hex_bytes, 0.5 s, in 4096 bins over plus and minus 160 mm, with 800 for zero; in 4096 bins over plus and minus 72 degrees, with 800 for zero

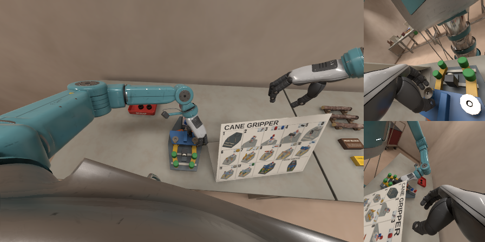R 317 312 276, 0 100 1, -89 0 45, 44, tips 15 17 124, 24 76 125, 7 76 125. L 58 547 254, -2 100 1, -68 -1 73, 35, tips 15 -22 124, 23 -71 125, 6 -72 126. Base. Head 16 57. Camera 1425, 0 84 54, 100 0 0

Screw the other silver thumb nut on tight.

8008008008008008008BD8008008008008008008008008008107F280C7FF80A1EEA24800800800800800800800800800800800800800800
